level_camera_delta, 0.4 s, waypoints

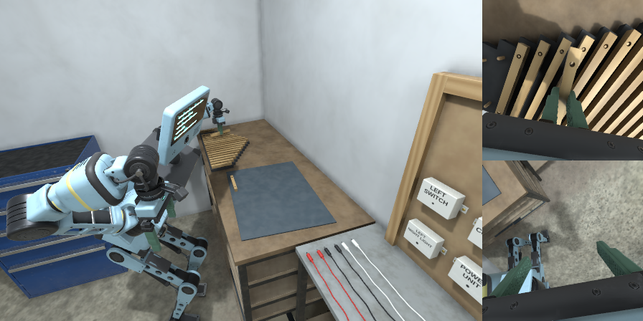R -249 475 482, 0 100 0, -8 0 -100, 110. L -206 688 1621, 0 100 -1, 50 -1 -87, 14. Base. Camera 759, -4 50 87, 100 8 0

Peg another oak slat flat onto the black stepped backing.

R500500500 L435501577501523500486 B500500500
